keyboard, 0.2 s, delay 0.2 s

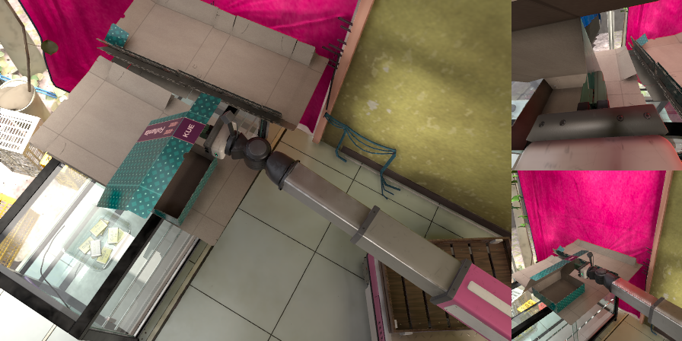R -119 1076 573, -90 3 43, 43 -2 90, 0. Camera 1241, 4 92 38, 100 -4 0

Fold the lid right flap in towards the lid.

> d2 r1 w7 i4 q6 l2
